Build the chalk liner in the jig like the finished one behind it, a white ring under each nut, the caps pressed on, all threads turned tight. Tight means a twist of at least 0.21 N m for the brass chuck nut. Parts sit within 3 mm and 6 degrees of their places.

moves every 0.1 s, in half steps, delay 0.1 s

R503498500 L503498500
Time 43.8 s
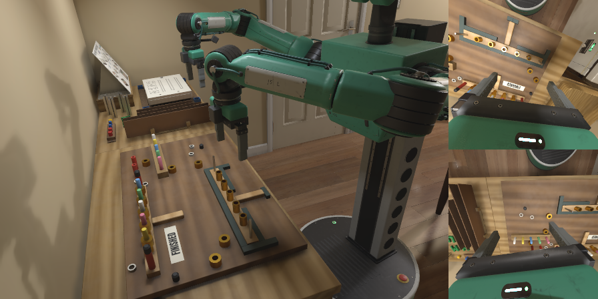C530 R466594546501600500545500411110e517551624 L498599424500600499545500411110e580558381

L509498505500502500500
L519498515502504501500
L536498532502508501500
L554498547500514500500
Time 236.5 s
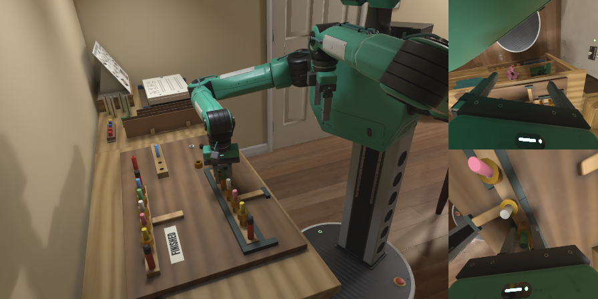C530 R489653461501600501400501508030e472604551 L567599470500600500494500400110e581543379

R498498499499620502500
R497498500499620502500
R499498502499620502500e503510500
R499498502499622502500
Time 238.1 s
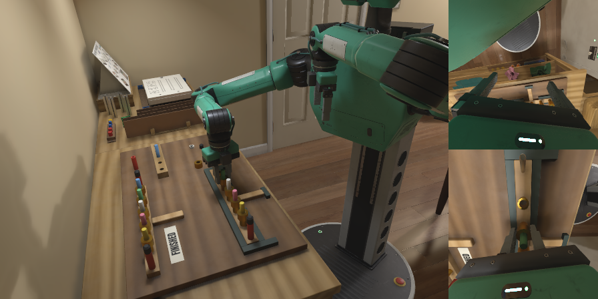C530 R489653463501600501589499546030e474613552 L567599470500600500494500400110e581543379

hold
hold
R503498500500472500500
R503498500500424500500
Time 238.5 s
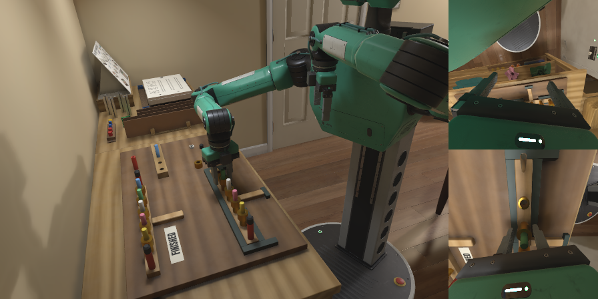C530 R489653462500600500588500548038e474613553 L567599470500600500494500400110e581543379

R503498500502392501500
R504498498500382503500
R504498498499380502500
R503498500500380500500e494480501
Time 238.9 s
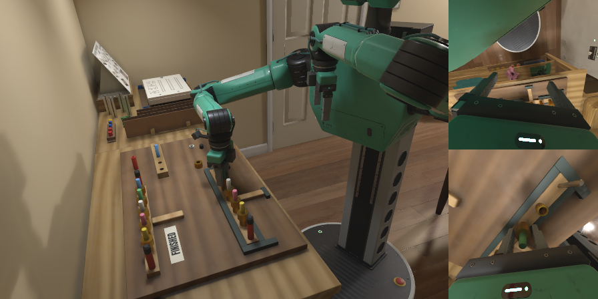C530 R489653462500600500528500596038e473611553 L567599470500600500494500400110e581543379

R503496500502380501500
R503496500502380501500
R504498498502380501500
R503498500500380500500
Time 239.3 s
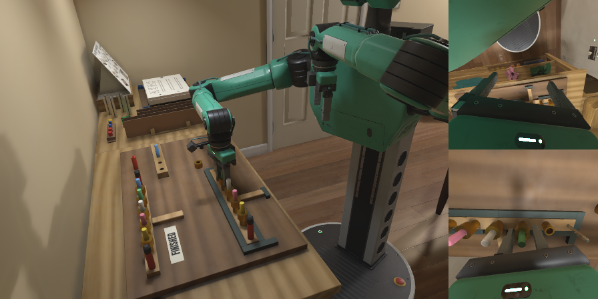C530 R489653462500600500442500582038e472607553 L567599470500600500494500400110e581543379

R503498500500380500500
R503498500502382501500
R504498498500382503500
R503498497500380500500e497484497
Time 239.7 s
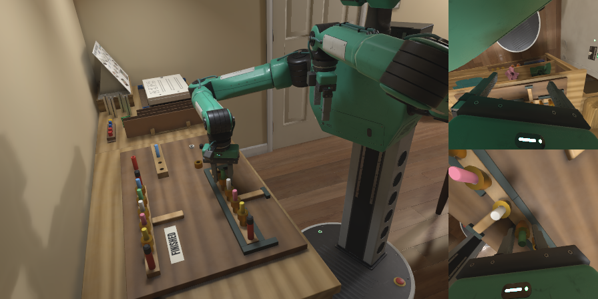C530 R489653462500600500400500506038e472605553 L567599470500600500494500400110e581543379

R503498500500380500500
R503498500502380501500
R504498498502380501500
R504498498500380500500
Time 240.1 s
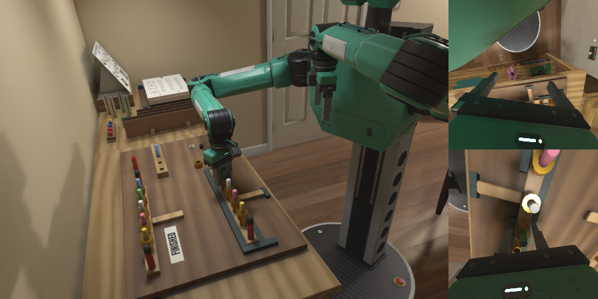C530 R489653462500600500433500425038e471602553 L567599470500600500494500400110e581543379

R503498500500396500500
R503498500502424501500
R503498500502454501482
R503498500500480500500
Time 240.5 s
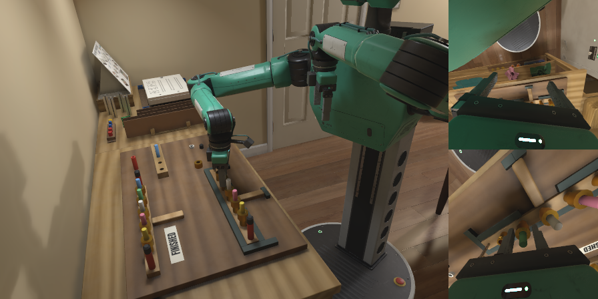C530 R489653461500600500495500400037e471601552 L567599470500600500494500400110e581543379

hold
hold
R503498497499528502500
R503498497497576500500e501504496
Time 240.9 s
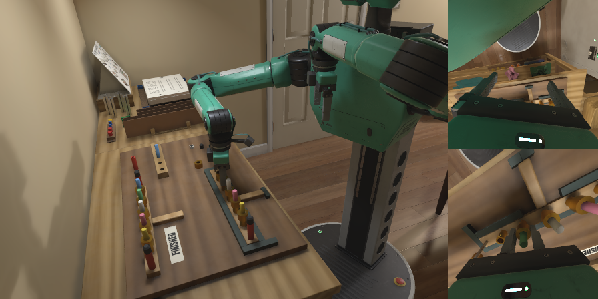C530 R489653462500600500498500400030e471600552 L567599470500600500494500400110e581543379

R503498497498608499500
R503498497497620500500
R503498497497622500500
R503498497497622500500
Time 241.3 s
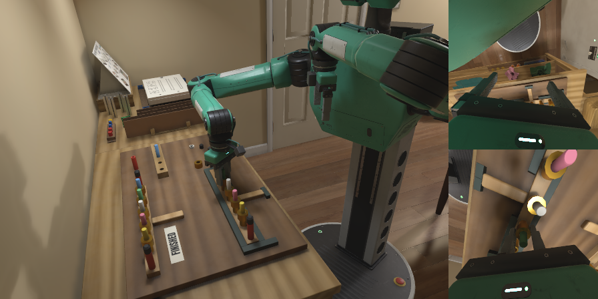C530 R489653462500600501428501431030e471602552 L567599470500600500494500400110e581543379

R503498497497622500500e500504503
R503498497497622500500
R503498497497620500500
R503498497496620502500
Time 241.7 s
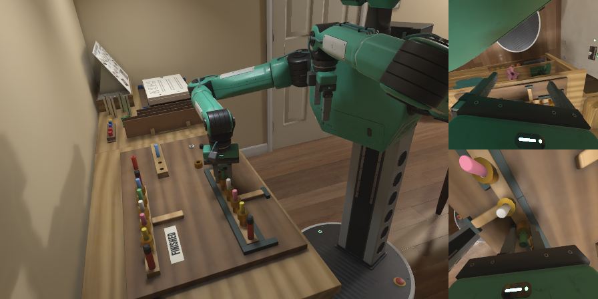C530 R489653462501600501401500514030e471604552 L567599470500600500494500400110e581543379

R503498497496622502500
R503498497497622500500
R501498498497622500500
R501498498499622502500
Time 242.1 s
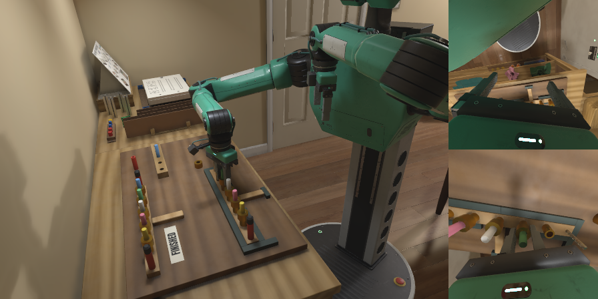C530 R489653462501600500449500586030e472607552 L567599470500600500494500400110e581543379

R503498497499620502500
R503498497497620500500
R503498497497620500500e503508497
R501498498497620500500
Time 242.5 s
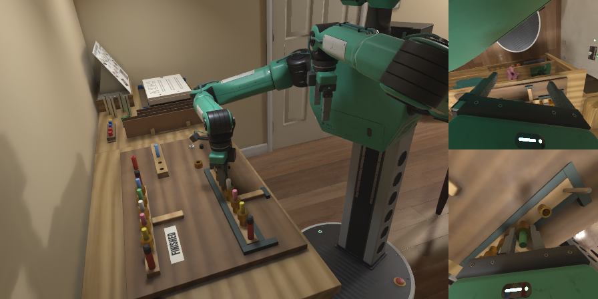C530 R489653462501600501536499593030e473611552 L567599470500600500494500400110e581543379

R501498498497608500500
R501496498499586502500
R501496498499556502500
R501496498499526502500
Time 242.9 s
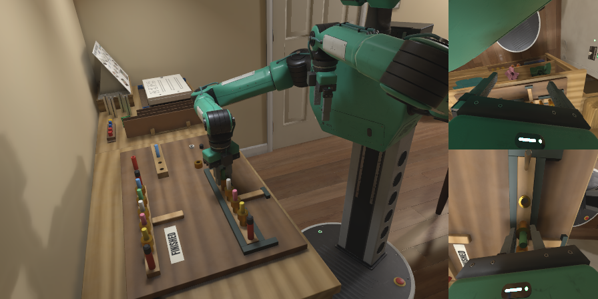C530 R489653462501600501589499546030e474613552 L567599470500600500494500400110e581543379

hold
hold
R501496498499498502510
R501496498499498502508
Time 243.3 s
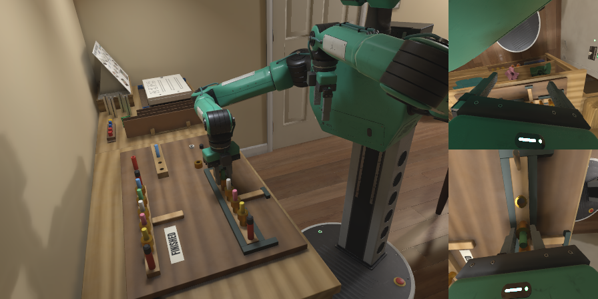C530 R489653462501600501591499540030e474613551 L567599470500600500494500400110e581543379

hold
hold
R503500500499492502500
R503500500499450502500
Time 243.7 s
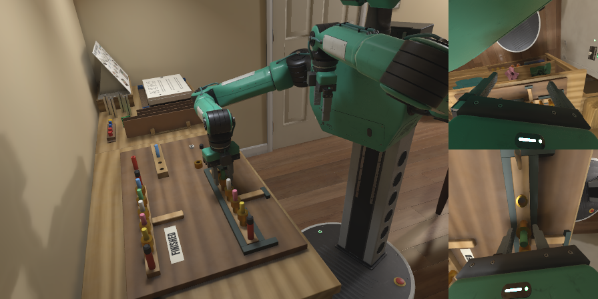C530 R489653461500600500591500542040e474613551 L567599470500600500494500400110e581543379

R503498500502404501500
R503496500502384501500
R503498500502382501500
R503498500502380501500
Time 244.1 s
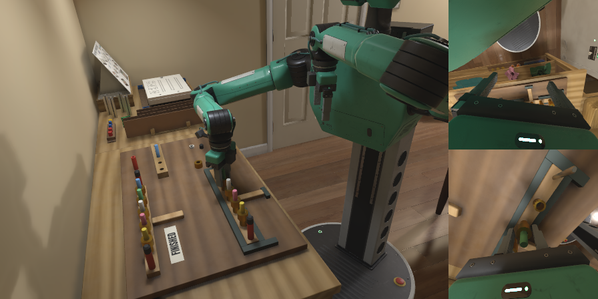C530 R489653461500600500543500590038e473611552 L567599470500600500494500400110e581543379

R503498500500380500500
R503498500500380500500e496484502
R503498500502380501500
R503496500502380501500
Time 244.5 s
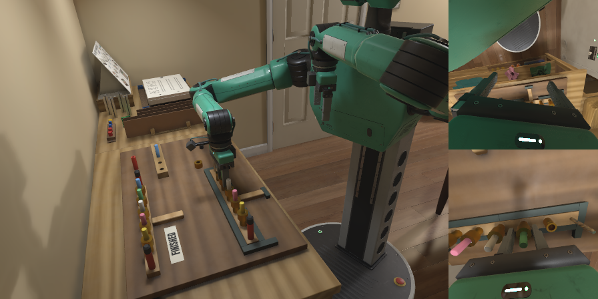C530 R489653461500600500456500590038e473608552 L567599470500600500494500400110e581543379

R503496500500380500500
R503498500500380500500
R503500500500382503500
R503498500500382503500e496482499
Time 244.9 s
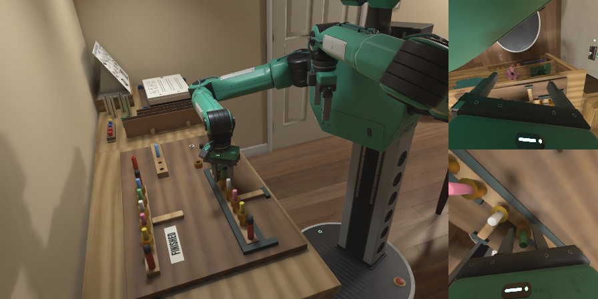C530 R489653461500600500402500522038e472606552 L567599470500600500494500400110e581543379

R503496500500380500500
R502496501500380500500
R502498501502380501500
R503500500502380501500
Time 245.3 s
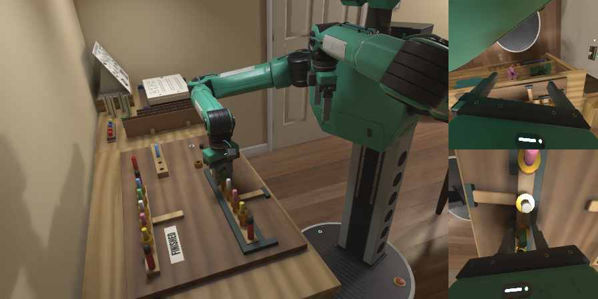C530 R489653461500600499422500438038e471602553 L567599470500600500494500400110e581543379

R504498498502380501500
R503498500502380501500
R503498500502384501500
R503498500500402500500e498488499
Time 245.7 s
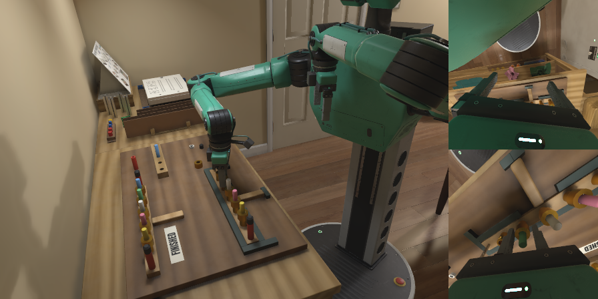C530 R489653461500600500500500400038e471601552 L567599470500600500494500400110e581543379

R503498500500424500482
R502498501502458501500
R504498498500486500500
hold
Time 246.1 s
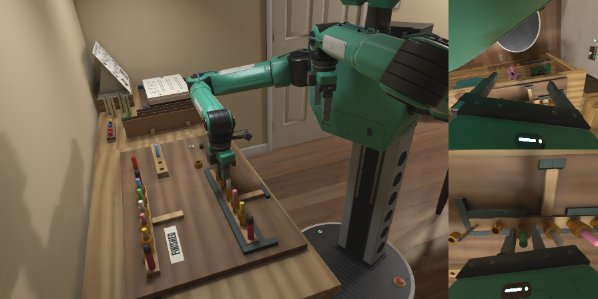C530 R489653462500600500545500411030e471599552 L567599470500600500494500400110e581543379

R504498498500508500500
R504498498500550500500
R504498498500596500500
R504498498498616499500
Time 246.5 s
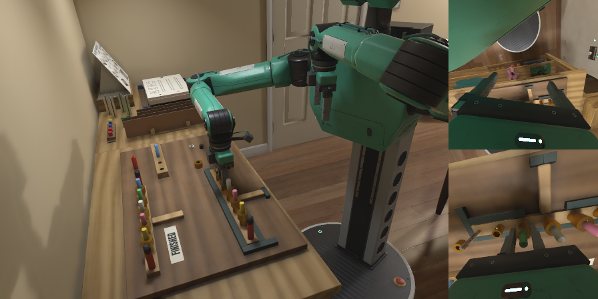C530 R489653462500600500521500402030e471599552 L567599470500600500494500400110e581543379

R504498498498620499500
R504498498498622499500e501508498
R503498497497622500500
R503498497497622500500
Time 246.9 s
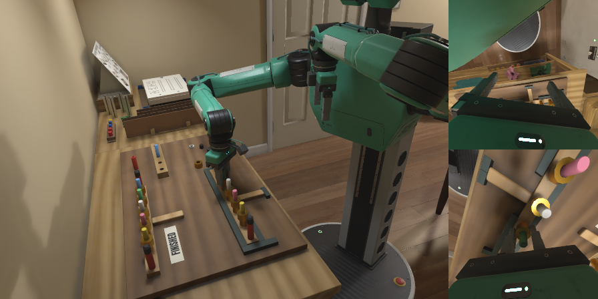C530 R489653462500600501437501422030e471601552 L567599470500600500494500400110e581543379

R503498497497622500500
R503498497497622500500
R503498497497622500500
R501498496496622502500e502508501
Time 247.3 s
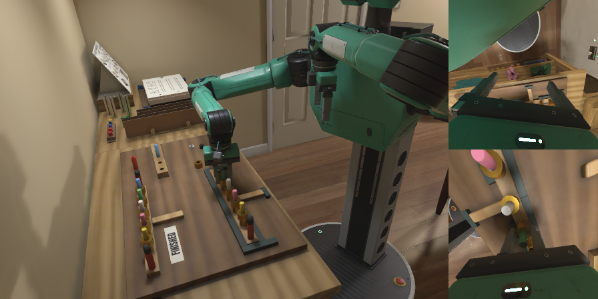C530 R489653462500600501400500500030e472604552 L567599470500600500494500400110e581543379

R501498496496622502500
R501498496496622502500
R501498496497620500500
R501498496497620500500
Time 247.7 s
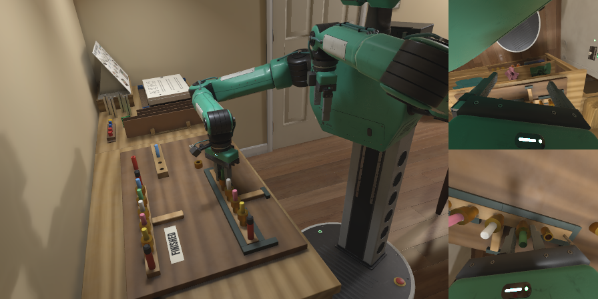C530 R489653462500600501438500578030e472606552 L567599470500600500494500400110e581543379

R500498497497622500500
R500498497497622500500
R500498497496622502500e503510500
R500498497496622502500
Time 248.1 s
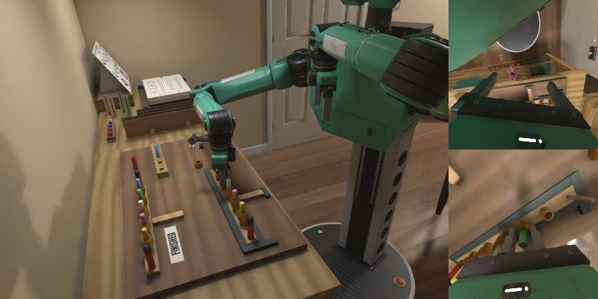C530 R489654462501600501522499597030e473610552 L567599470500600500494500400110e581543379

R500498497496620502500
R500498497497600500500
R501498498499576502500
R501498498497542503500
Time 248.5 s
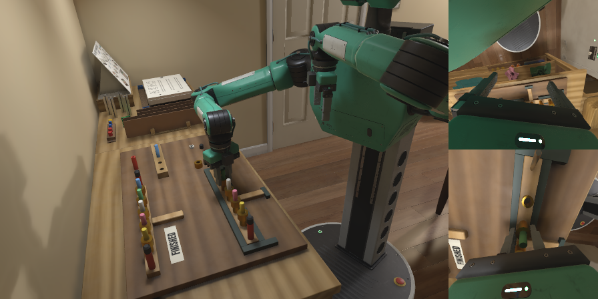C530 R489654462501600501585499553030e474613551 L567599470500600500494500400110e581543379

R501498498497516503500
hold
hold
R501498498499500502510
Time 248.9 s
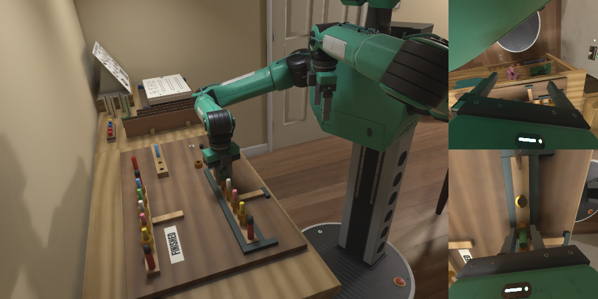C530 R489654461501600501591499542030e474614551 L567599470500600500494500400110e581543379

R501498498499500502508
hold
hold
R502498501499492502500
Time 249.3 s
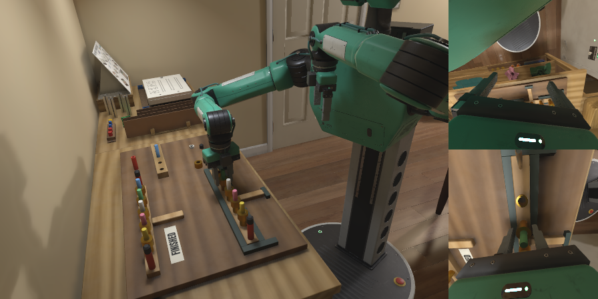C530 R489654461501600500591499542038e474614551 L567599470500600500494500400110e581543379

R502496501499450502500
R503496500502406501500
R503498500502384501500
R503498500502380501500e494480501
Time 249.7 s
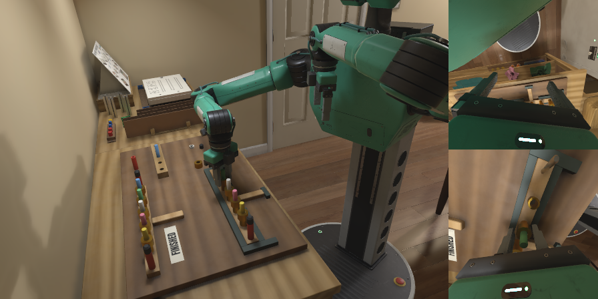C530 R489653461500600500562500579038e474612552 L567599470500600500494500400110e581543379

R503498500502380501500
R503498500500380500500
R503498500500380500500
R503498500499380502500
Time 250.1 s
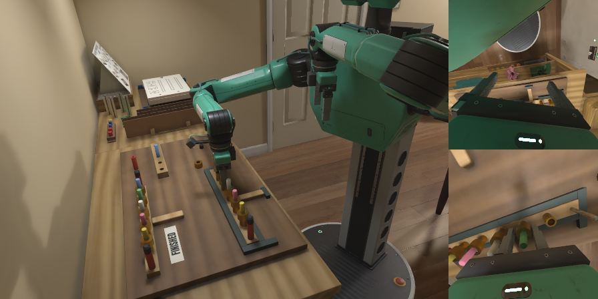C530 R489654461500600500476500597038e473609552 L567599470500600500494500400110e581543379

R503498500502380501500
R503498500502380501500
R503498500500380500500e496482499
R504498501500382500500
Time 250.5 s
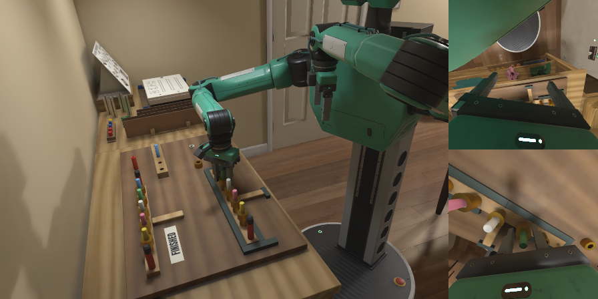C530 R489654461500600500409500542038e472606552 L567599470500600500494500400110e581543379

R503496500500382503500
R503498500500380503500
R503498500502380501500
R503498500502380501500
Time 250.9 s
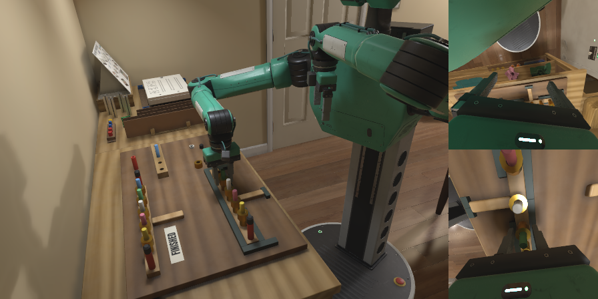C530 R489654461500600500411499455038e471603552 L567599470500600500494500400110e581543379

R503498500500380500500
R503498500500380500500
R503498500502380501500e497484497
R503498500502384501500
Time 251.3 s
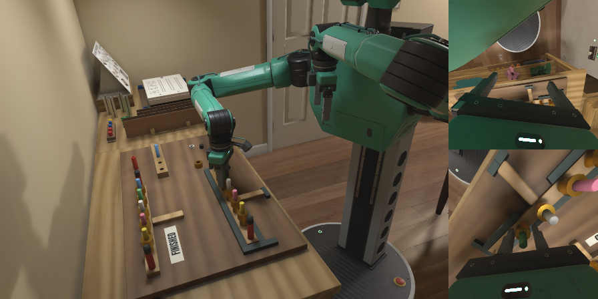C530 R489654461500600499479499402038e471601553 L567599470500600500494500400110e581543379

R503496500502402501500
R503498500502424501482
R503498500500458500500
R503498500500486500500
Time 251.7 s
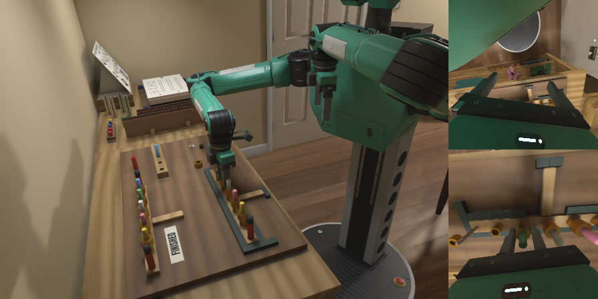C530 R489654462500600500544500410030e471599552 L567599470500600500494500400110e581543379

hold
R503498497500508500500
R503498497500550500500
R503498497498596499500
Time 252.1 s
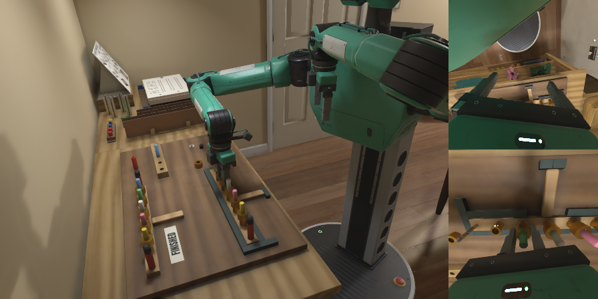C530 R489654462500600500540500408030e471599552 L567599470500600500494500400110e581543379

R503498497498618499500
R503498497498622499500
R503498497497622500500e501508498
R503498497497622500500
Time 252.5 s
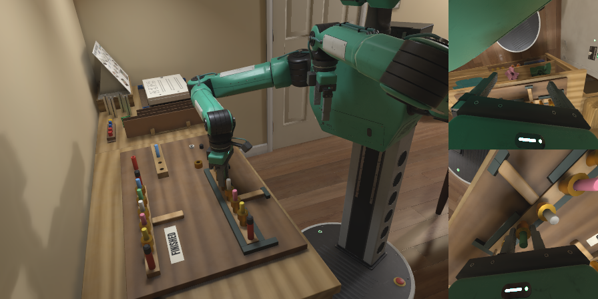C530 R489654462500600501458501409030e471601552 L567599470500600500494500400110e581543379

R503498497497622500500
R503498497497622500500
R503498497497622500500
R503498497496622502500e502508501
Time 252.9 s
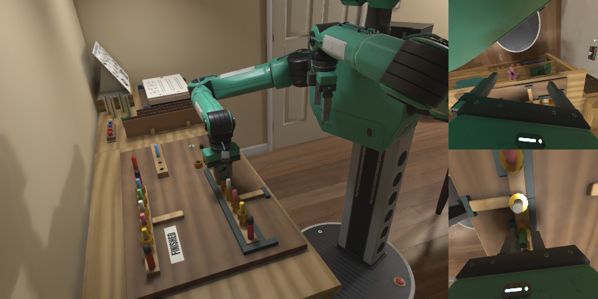C530 R489654462500600501403501476030e471603552 L567599470500600500494500400110e581543379

R503498497496622502500
R503498497496624502500
R503498497497624500500
R503498497497622500500
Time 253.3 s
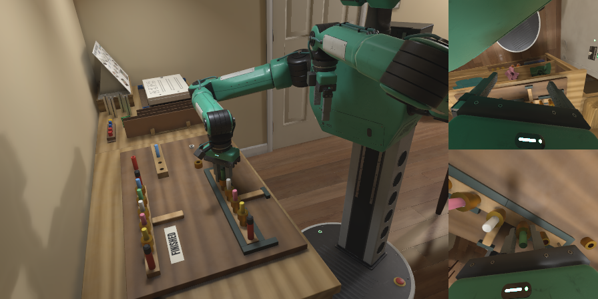C530 R489654462500600501421500562030e472606552 L567599470500600500494500400110e581543379

R503498497497622500500
R503498497497622500500
R501498498497622500500e503510500
R501498498497620500500
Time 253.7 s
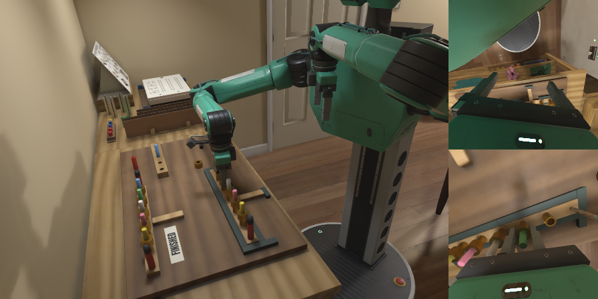C530 R489654462501600501499499600030e473609552 L567599470500600500494500400110e581543379

R501498498496614502500
R501498498496598502500
R501498498499560502500
R501498498499524502500
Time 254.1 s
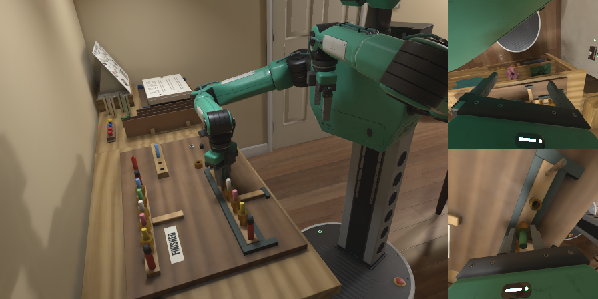C530 R489654462501600500567499574031e473612552 L567599470500600500494500400110e581543379

R503498497499508502500
hold
hold
R501498498499502502510
R501498498499502502508
